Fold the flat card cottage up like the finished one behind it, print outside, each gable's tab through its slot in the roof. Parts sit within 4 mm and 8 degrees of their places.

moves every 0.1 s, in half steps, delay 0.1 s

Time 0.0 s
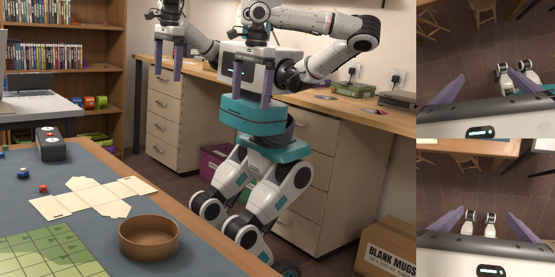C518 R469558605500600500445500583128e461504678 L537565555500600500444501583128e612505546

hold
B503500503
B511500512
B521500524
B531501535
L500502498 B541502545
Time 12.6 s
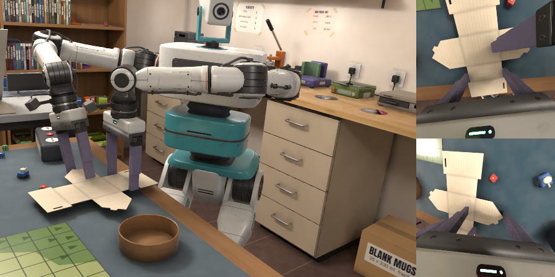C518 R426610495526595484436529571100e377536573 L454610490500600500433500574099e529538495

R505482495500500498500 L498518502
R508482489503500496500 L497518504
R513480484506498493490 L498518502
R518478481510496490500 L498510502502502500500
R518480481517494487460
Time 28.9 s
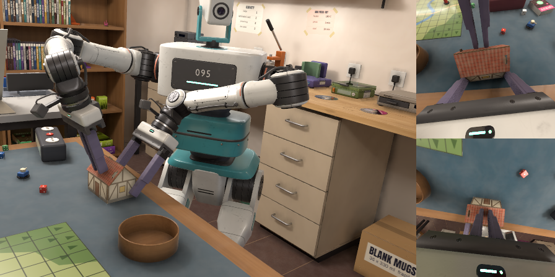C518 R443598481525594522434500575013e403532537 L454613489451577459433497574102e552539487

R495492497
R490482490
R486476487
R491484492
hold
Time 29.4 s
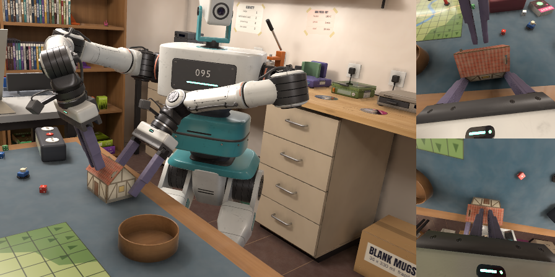C518 R441595479526594523434500575013e404531536 L453612488451577459433497574102e552539487

hold
hold
hold
R495488497
R493476494 L500500500500500500512
R493474496
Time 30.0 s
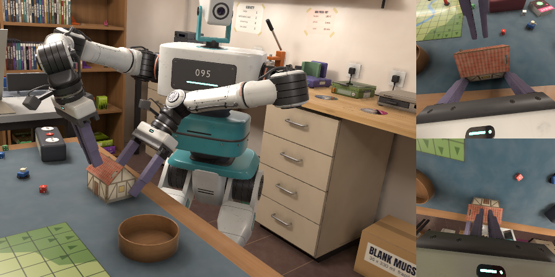C518 R440591478526594523434500575013e405530536 L453612488451577459433498574102e552539487

R492476500500500500519 L502498502500500500523
R491474504 L512492511
R491472506500500500540 L523482519500500500503
R490470508500500500540 L526472522
R488468510500500500536 L525464519
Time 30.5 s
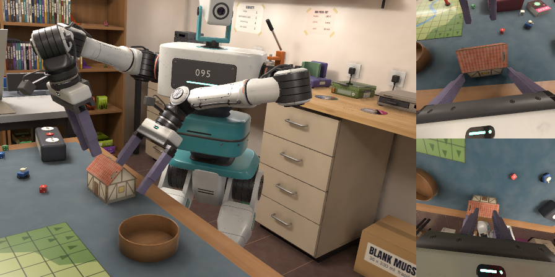C518 R437584479526594522434500575059e405527538 L457609492451577459433497574128e554537487

R485466513 L518454512
R484466517500500500514 L510442502
R481466521e485478521 L507434495
R479468522500500500509 L507430493
R483472521 L507436493
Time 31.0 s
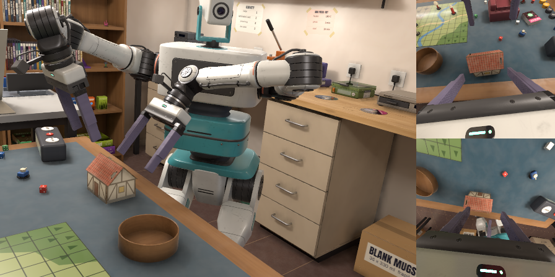C518 R433575483526594522434500575099e402523541 L461594493451577459433497574128e559529488

R486478518 L505448495
R492488509 L501472496
L498492498
R500500500
L500500500
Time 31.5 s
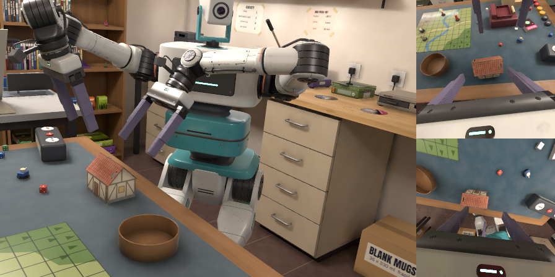C518 R430571486526594522434500575100e400521544 L461585492451577459433497574128e562523489

hold
hold
hold
hold
hold
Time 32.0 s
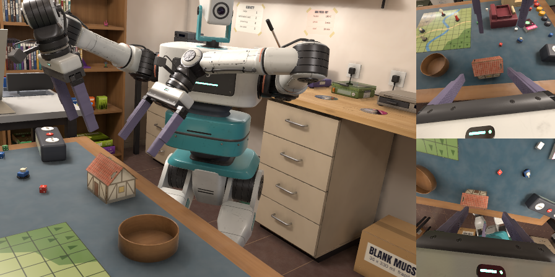C518 R430571487526594522434500575100e400521544 L462585492451577459433497574128e562523489

hold
hold
hold
hold
hold
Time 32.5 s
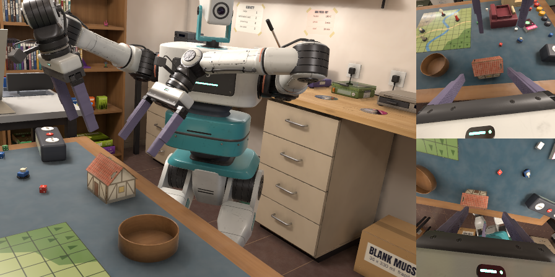C518 R430571487526594522434500575100e400521544 L462585492451577459433497574128e562523489

done
